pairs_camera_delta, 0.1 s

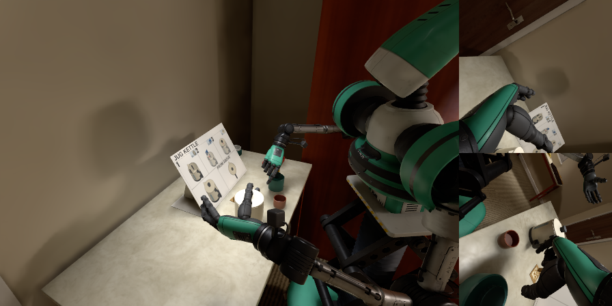R 181 104 1068, -31 80 51, -23 46 -86, 51, tips 15 1 124, 15 92 125, 6 44 74, -10 40 66, -21 39 60. L -5 101 582, -14 -57 81, 95 -30 -5, 96, tips 15 12 123, 21 -106 124, 4 -106 125, -13 -107 122, -28 -104 102. Base. Camera 705, -2 -89 -46

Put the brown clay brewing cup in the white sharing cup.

R: position x=+25 y=+44 z=-30 rotation rx=-0.1 ry=-16.9 rz=-4.3 grip=+1 thumb thumb_x=+0 thumb_y=+0 thumb_z=+0 index index_x=+0 index_y=+0 index_z=+0 middle middle_x=+0 middle_y=+0 middle_z=+0 ring ring_x=+0 ring_y=+0 ring_z=+0 little little_x=+0 little_y=+0 little_z=+0 | L: position x=+0 y=+0 z=+0 | base forward=+0 left=+0 turn_left=+0.0
